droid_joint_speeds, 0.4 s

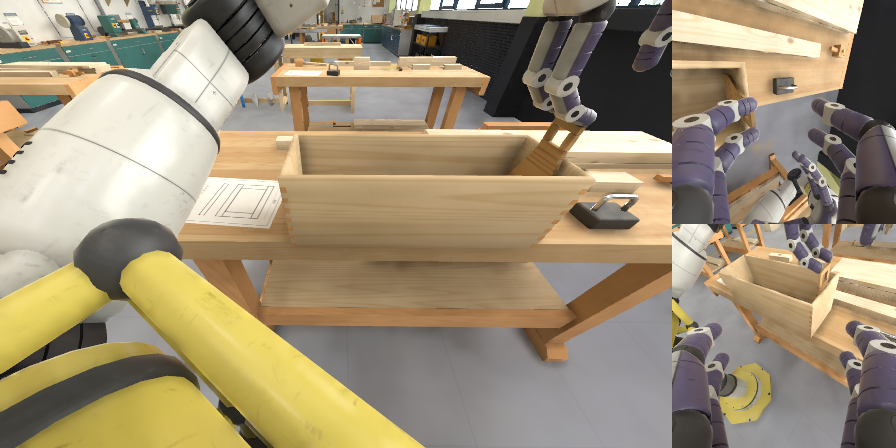R joints 69 53 -13 118 -63 91 -86, 540 -278 256, 21 81 -55, 93 -34 -15, 202, tips 29 -117 235, 29 116 235, -29 116 235, -29 -116 235. L joints 118 14 -76 77 -76 79 12, 755 -112 297, 31 -50 -81, 43 -68 59, 89, tips 29 57 235, 29 -57 235, -29 -58 234, -29 58 235. Torso joints 376. Camera 156 44 383, 61 39 -69, 54 -84 0

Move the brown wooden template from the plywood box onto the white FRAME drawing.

[0.00, 0.00, 0.00, 0.00, 0.00, 0.00, 0.00, 0.00, 0.000, 0.000, 0.000, 0.000, 0.000, 0.000, 0.000, 0.000, 0.000, 0.000, 0.000, 0.000, 0.02, -0.01, 0.02, -0.03, 0.02, 0.03, -0.01, 0.65, 0.000, -0.030, 0.000, 0.000, 0.039, -0.001, 0.000, 0.036, 0.000, 0.000, -0.031, 0.000, 0.000]
